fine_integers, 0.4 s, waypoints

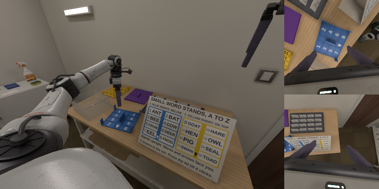R 562 35 520, 41 6 -91, 14 -99 0, 128. L 416 637 198, 0 0 -100, -50 -87 0, 128. Base. Camera 129 68 587, 57 66 -50, 75 -66 0
56202,3542,52033,-30370,-2118,-6495,12800,41551,63702,19781,30327,-8151,-35,12800,0,0,0

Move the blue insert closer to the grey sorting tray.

56201,3552,52037,-30370,-2114,-6488,12800,41679,63773,16936,31166,-3903,-20,8800,0,0,0
